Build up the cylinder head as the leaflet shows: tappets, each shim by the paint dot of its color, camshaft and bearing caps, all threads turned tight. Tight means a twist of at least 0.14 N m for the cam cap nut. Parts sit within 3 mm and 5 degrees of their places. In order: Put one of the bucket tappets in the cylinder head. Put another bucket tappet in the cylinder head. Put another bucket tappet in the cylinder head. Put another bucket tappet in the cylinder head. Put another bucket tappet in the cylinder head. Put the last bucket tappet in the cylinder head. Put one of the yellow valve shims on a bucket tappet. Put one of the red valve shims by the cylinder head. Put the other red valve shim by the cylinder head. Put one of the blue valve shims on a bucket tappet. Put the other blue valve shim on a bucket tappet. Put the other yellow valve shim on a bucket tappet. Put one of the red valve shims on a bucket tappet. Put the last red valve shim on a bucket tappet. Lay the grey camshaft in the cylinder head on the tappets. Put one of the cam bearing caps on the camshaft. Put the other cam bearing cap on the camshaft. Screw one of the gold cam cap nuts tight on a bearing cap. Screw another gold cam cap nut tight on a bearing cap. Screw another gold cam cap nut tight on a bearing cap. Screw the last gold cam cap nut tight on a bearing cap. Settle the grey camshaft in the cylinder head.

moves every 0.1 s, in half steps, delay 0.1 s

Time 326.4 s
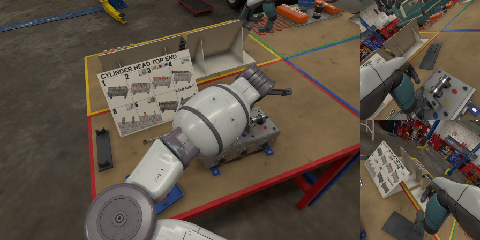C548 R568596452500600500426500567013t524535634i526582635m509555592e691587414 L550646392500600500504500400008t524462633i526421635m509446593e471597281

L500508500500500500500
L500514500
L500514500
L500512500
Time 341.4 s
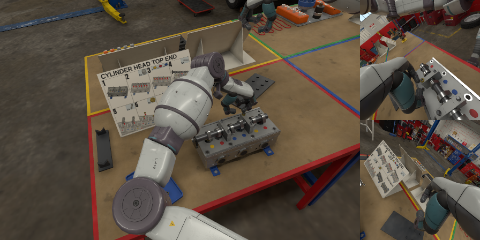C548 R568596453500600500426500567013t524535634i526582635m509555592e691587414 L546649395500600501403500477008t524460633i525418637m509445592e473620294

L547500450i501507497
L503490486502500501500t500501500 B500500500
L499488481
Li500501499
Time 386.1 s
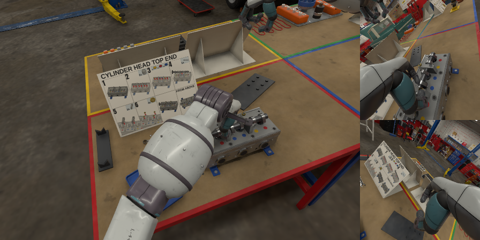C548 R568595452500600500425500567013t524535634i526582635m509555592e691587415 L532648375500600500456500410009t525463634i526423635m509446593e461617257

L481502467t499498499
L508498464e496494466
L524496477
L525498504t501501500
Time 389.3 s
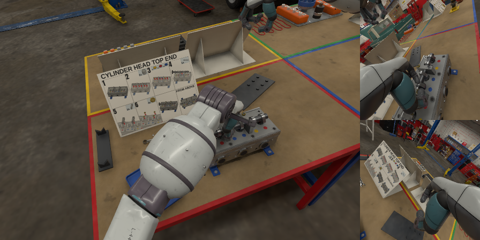C548 R568596452500600500426500567013t524535634i526582635m509555592e691587415 L536649374500600500456500410010t530465635i526423635m509446593e461616258

L464504487t494493497
L481504467t498498499
L507498463t499500500
L527496471t501501501e499492488
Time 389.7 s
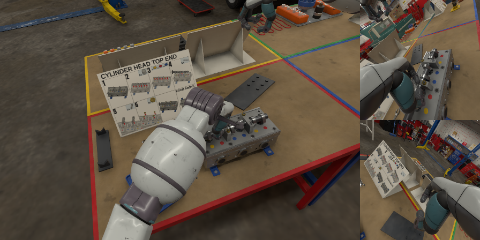C548 R568596453500600500426500567013t524535634i526582635m509555592e691587415 L529650371500600500456500410005t523460633i526423635m509446593e460618251

L539498482e501488503
L544502494i501507498e502490517
L533502515i501508498
L514500533i500503500
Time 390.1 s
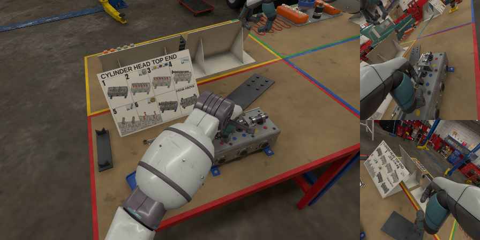C548 R568596453500600500426500567013t524535634i526582635m509555592e691587415 L535649369500600500456500410007t524461633i526421635m509446593e461616252

L493502535i500500501
L474502527i500499501
L462500520t497498499i500499500
L454502509
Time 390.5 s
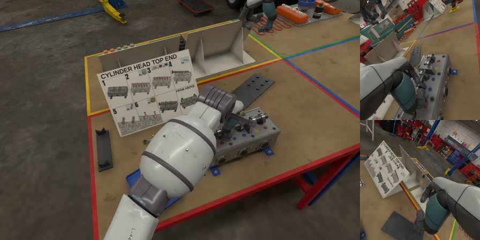C548 R568596452500600500426500567013t524535634i526582635m509555592e691588415 L536649374500600500456500410009t531464635i526423636m509446593e461616258

L458504489t493493497
L480504469t498497499
L507498465t500499500e496496469
L529498472t500501500e499492488
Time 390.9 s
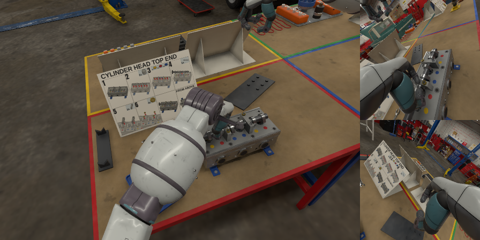C548 R567596453500600500425500567013t524535634i526582635m509555592e691587415 L528649371500600500456500410005t524460633i526423635m509446593e460617251

L539500482t500501500e501490503
L542504493
L533502515i501507497
L516500534i500502499
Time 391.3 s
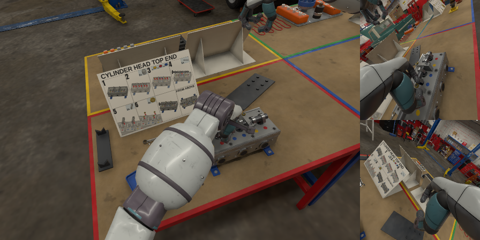C548 R568596453500600500426500567013t524535634i526582635m509555592e691587415 L536649369500600500456500410006t524461633i526422636m509446593e461616254

L493500535
L474502527
L460500519
L452502508t494497499
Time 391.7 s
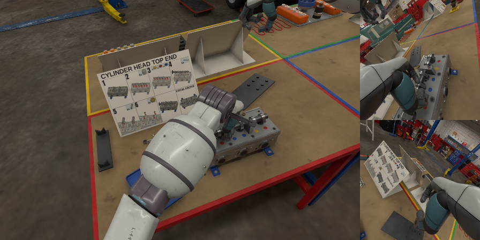C548 R569595452500600500426500567013t524535634i526582635m509555592e691587415 L536649374500600500456500410008t533463634i526423635m509446593e461617258

L453504490t488496499
L474506472t493496498e495500459
L506500467t498499500
L530496470t501500500
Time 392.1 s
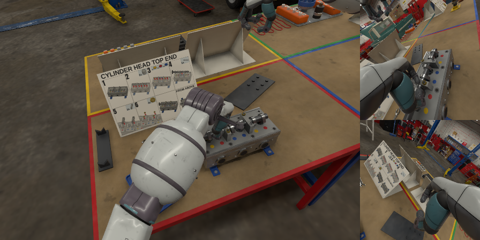C548 R567596453500600500425500567013t524535634i526582635m509555592e690587415 L528650371500600500456500410005t523460633i526423635m509446593e460617251

L540498481
L550504491
L536502513i501507498
L517500532
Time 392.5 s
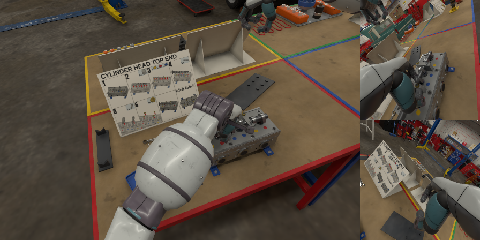C548 R568596453500600500426500567013t524535634i526582635m509555592e691587415 L536649369500600500456500410006t524460633i526422635m509446593e461617255

L492502536i500501500e504496527
L473502529i500499500e501498507
L460500519t497499500e498502492
L454502509t493498499
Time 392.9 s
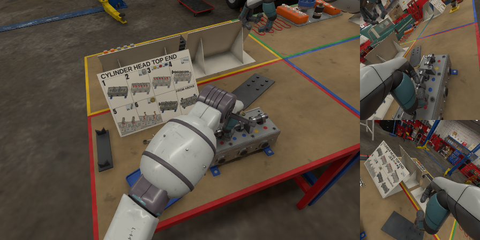C548 R568596452500600500426500567013t524535634i526582635m509555592e691587415 L536649374500600500456500410007t531462634i526423635m509446593e461616258

L453504490t491498499
L461504475t486499499
L487504470t488500499
L521500473t497500500
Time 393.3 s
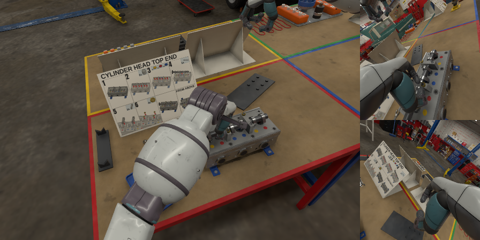C548 R568596453500600500426500567013t524535634i526582635m509555592e691588415 L529649372500600500457500410006t526461633i526422635m509446593e461617252

L542496482
L552500492t502500500i501503499
L556502510i501507498e506488540
L525500529i501505499
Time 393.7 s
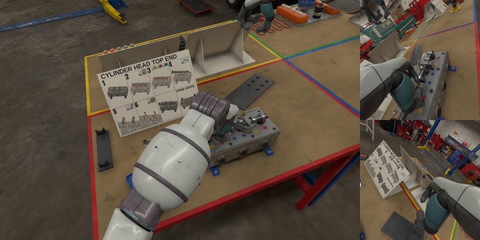C548 R568596453500600500426500567013t524535634i526582635m509555592e691587415 L536649369501600500457500410007t524461633i526421636m509446593e461616255

L494500533i500501500
L470506527
L458502518
L455502508t494500500
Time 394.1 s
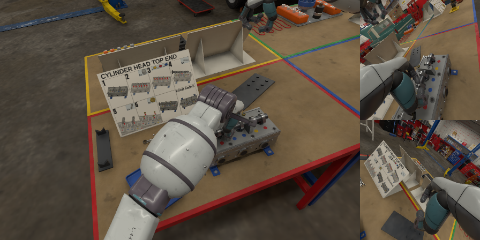C548 R568596452500600500426500567013t524535634i526582635m509555592e691587415 L536649374500600500456500410006t532461633i527423635m509446593e461616258

L454502489
L460502474t486504501
L479502471t484503500
L513502480t494500500
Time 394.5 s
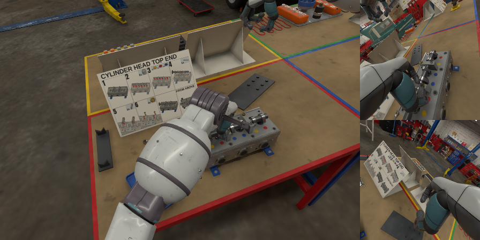C548 R569596453500600500426500567013t524535634i526582635m509555592e691587415 L530649372500600500457500410006t528461633i526423635m509446593e461617252

L528498504t499499500e501490512
L530500516t501499500
L528498511
hold
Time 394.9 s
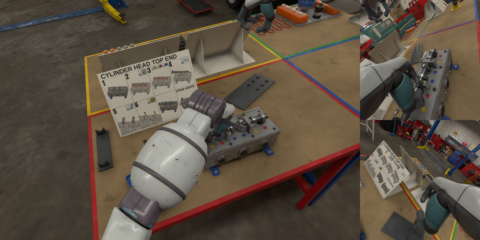C548 R567596452500600500425500567013t524535634i526582635m509555592e690588415 L530650372501600500457500410005t523461633i527425635m509446593e460617252

Li500499500
hold
hold
hold
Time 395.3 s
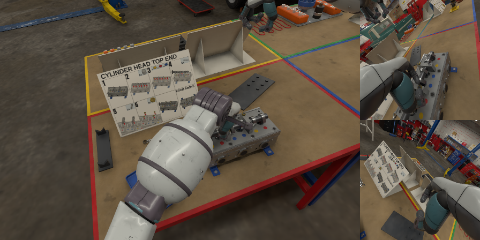C548 R568596452500600500426500567013t524535634i526582635m509555592e691587415 L533649372500600500456500410006t524461633i526423635m509446593e461616254

L499500502
hold
L498500499
hold
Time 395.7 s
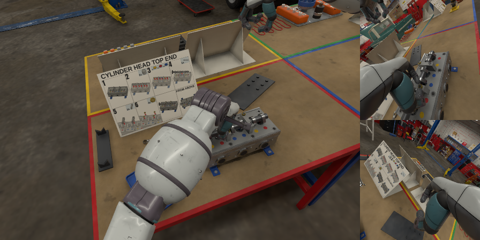C548 R568596452500600500426500567013t524535634i526582635m509555592e691587415 L533649372500600500456500410006t524461633i526423635m509446593e461617254

hold
L504500502500502500500t500499500i500501500
L506498501500504500500t500496500i500504500
L504498500500504500500t500495500i500505500
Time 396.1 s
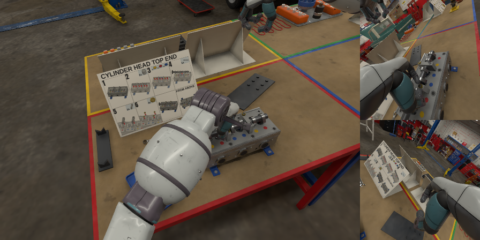C548 R568596452500600500426500567013t524535634i526582635m509555592e691587415 L533649372500600500456500410006t524461633i526423635m509446593e461617254

L502500501500504500500i500505500
L500500500500504500500t500497500i500505500
L500500500500504500500t500502500i500505500
L500502500500504500500t500501500i500501500
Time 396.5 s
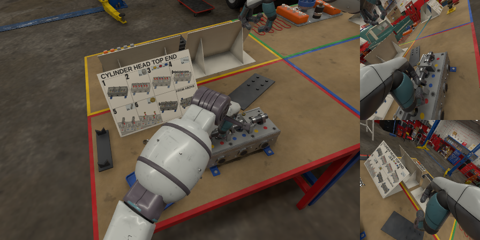C548 R568596452500600500426500567013t524535634i526582635m509555592e691587415 L533649372500600500453500412000t524456634i527428636m509446593e461617255

L500502500500504500500t501497498i501503498m500500498
L500502500500504500500t501495498i501504498m500500497
L500502500500504500500
L500500500500504500500m500500498
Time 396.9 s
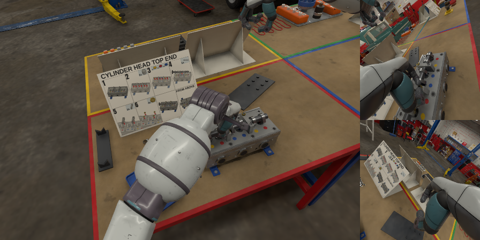C548 R568596452500600500426500567013t524535634i526582635m509555592e691587415 L533649372500600500450500413000t524457633i527429635m509446591e461617255

L500502500500504500500
L500502500500504500500m500500499
L500502500500504500500m500500499
L500502500500504500500
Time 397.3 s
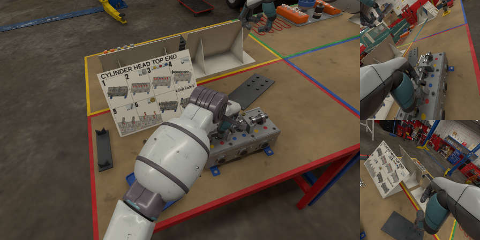C548 R568596452500600500426500567013t524535634i526582635m509555592e691587415 L533649372500600500448500415000t524457633i527429636m509446590e461618256

L500502500500504500500t500494497i501505497m500500498
L500502500500504500500
L500502500500506500500t500493497i501506497m500500498
hold
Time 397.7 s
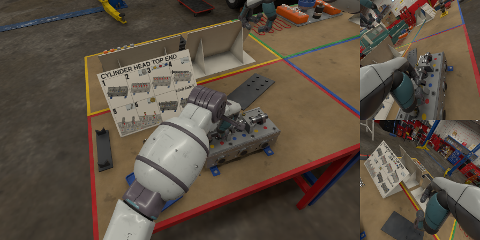C548 R568596452500600500426500567013t524535634i526582635m509555592e691587415 L533649372500600500445500416000t525457633i527429635m509446588e461618256

L500502500500504500500t500492496i501508496m500500499
L500502500500504500500
L500502500500504500500t501491496i502509496m500500499
L500502500500504500500
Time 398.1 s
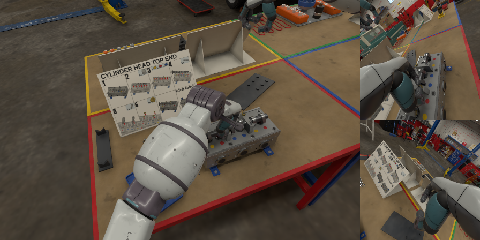C548 R568596452500600500426500567013t524535634i526582635m509555592e691587415 L533649372500600500442500418000t525457633i527429635m509446586e461619256

Lt500490495i502510495m500500498
L500502500500502500500
Lt500488495i502511495
L500502500500502500500
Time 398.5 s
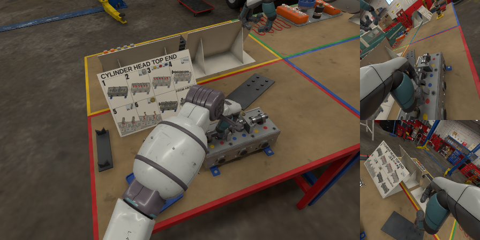C548 R568596452500600500426500567013t524535634i526582635m509555592e691587415 L533649372500600500441500419000t525457634i527429636m509446585e461619257

Lt500487494i502512494m500499499
L500502500500502500500
Lt500486493i502513493m500499499
L500502500500502500500
Lt501485492i503514492m500500499
hold
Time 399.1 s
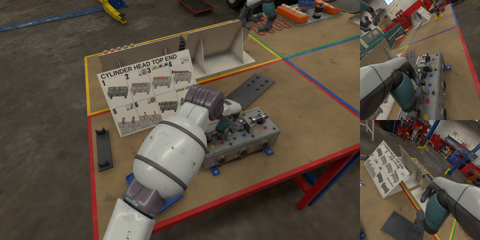C548 R568596452500600500426500567013t524535634i526582635m509555592e691587415 L533649372500600500440500420000t525457634i527429636m509445583e461619257

L500502500500502500500
Lt501484491i503515491m500500498
L500500500500500500500
Lt500483490i501516490
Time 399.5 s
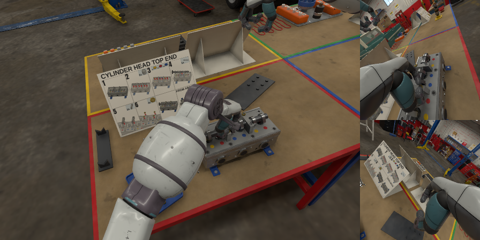C548 R568596452500600500426500567013t524535634i526582635m509555592e691587415 L533649373501600500440500420000t525457634i533430636m509445581e461619257

hold
Lt502482490i497516490m500500499
hold
Lt504481489i501518488
